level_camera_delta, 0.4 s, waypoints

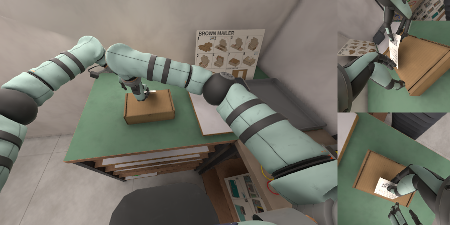R -85 358 375, 23 63 74, -9 77 -63, 0, tips 12 33 103, 16 41 104, 4 44 105. L -174 384 431, 2 100 0, -100 2 -8, 44, tips 13 -11 104, 18 -68 105, 4 -67 105. Base. Head -8 44. Camera 503, 2 80 59, 100 -2 0

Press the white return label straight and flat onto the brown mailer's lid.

R501514496500500500501t503509497i500492497m500498499 L549507503500500500501t501500500i500500500m500500500 B500500500 E501500
